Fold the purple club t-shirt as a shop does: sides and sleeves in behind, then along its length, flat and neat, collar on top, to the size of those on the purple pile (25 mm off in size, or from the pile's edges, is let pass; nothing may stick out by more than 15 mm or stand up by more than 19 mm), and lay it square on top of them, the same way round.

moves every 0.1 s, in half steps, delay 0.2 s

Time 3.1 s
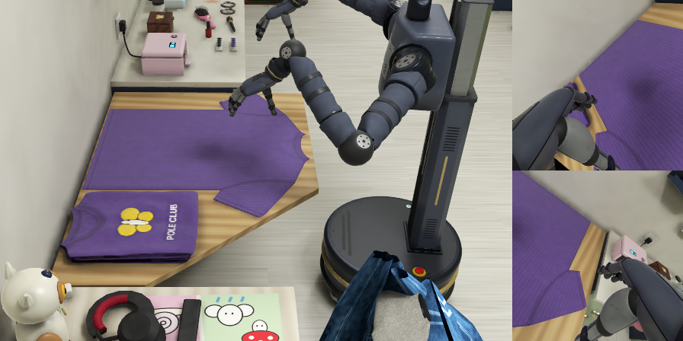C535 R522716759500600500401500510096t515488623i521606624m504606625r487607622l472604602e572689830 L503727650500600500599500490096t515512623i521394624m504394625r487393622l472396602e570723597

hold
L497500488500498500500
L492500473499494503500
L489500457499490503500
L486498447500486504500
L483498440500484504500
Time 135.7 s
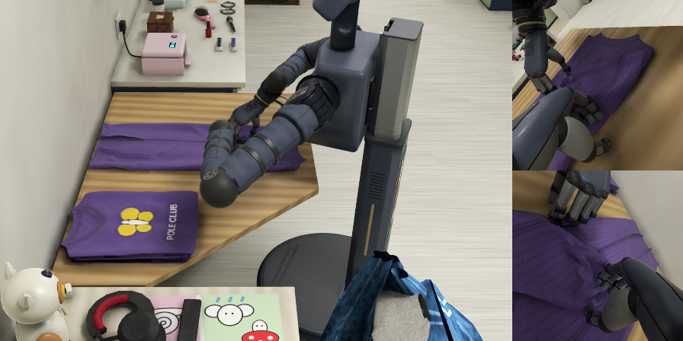C535 R496780698490599512413497451036t516525624i521577626m504575625r488575622l472576609e552742779 L493781652500600501464501407030t515475624i521431626m504431625r488430621l473428610e482725551

Rt500498500 Lm499494503
Rr500498500
Rt500498500l500499500
hold
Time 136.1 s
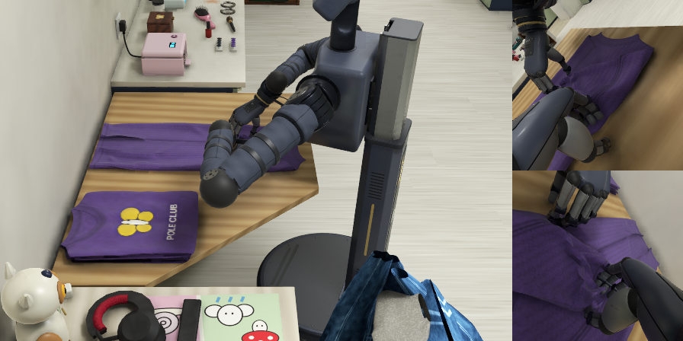C535 R496780698490599512413497451036t515522624i520575625m504571625r488568622l472570609e552742779 L493781652500600501464501407030t515475624i521430625m504431625r488430621l473428610e482725551

Rt500498501i500499501 Lm500494502
hold
R500494500 Li501497501
R500480500m500499500r500499500l500499500
R498470501t500501500i501498500
R498468501500496500500r500499500l500499500
R499472503497490499500
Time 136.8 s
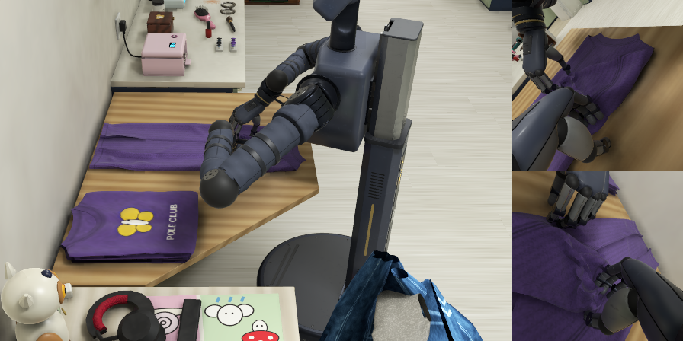C535 R496777698490599512413497451037t515521625i521574626m504571625r488567622l472569609e551741779 L493781652500600501464501407030t515475624i521430625m504431625r488430621l473428610e482725551

R500476504496480497500t500499500i500501500m500502501r500503500l500503500 Li500498500
R501478506495472498500t500498500m500503501r500507500l500507500
R501478511493470499500m500504500r500508500l500508500
R504480514493468499500 Li500498501
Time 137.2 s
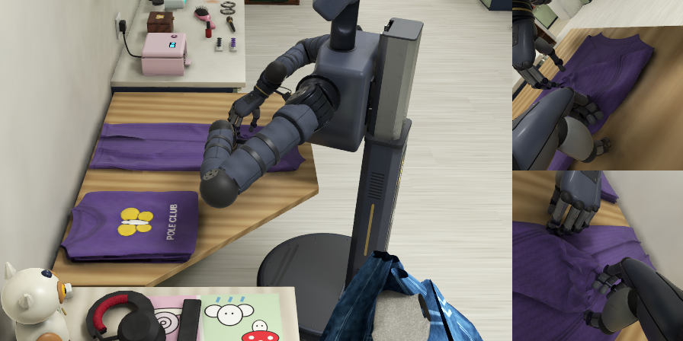C535 R496772698490599509419497442036t515521625i521573626m504571625r488568622l472570609e552735782 L493781652500600501464501407030t515475624i521430625m504431625r488430621l473428610e482725551

R504482518495468498500
R503484521495468498500
R506486522493468499500e530460521
R507488523493470499500
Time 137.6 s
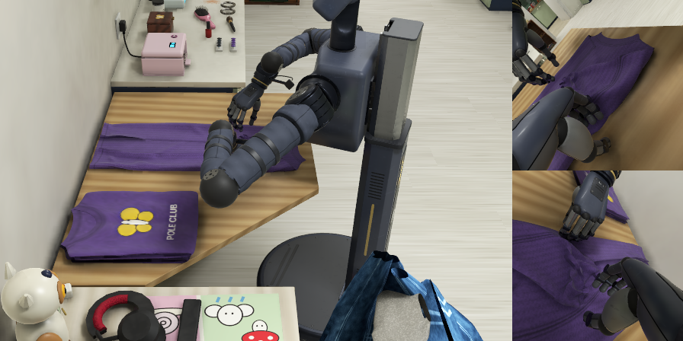C535 R497767701489599503435495424040t515520625i521574626m504575625r488575622l472577609e558727788 L493781652500600501464501407030t515475624i521431626m504431625r488430621l473428610e482725551

R506492526493472499500
R505494524495474498500
R505496524496476500500
R506498522496480500500
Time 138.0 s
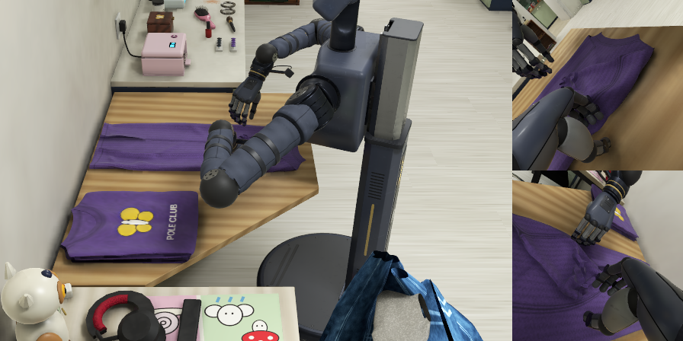C535 R498765706490599495453491412040t515520625i521574626m504575625r488575622l472577609e564721791 L493781652500600501464501407030t515475624i521431626m504431625r488430621l473428610e482725551

R504500518497482499500
R501502513499488498500
hold
Li501498500
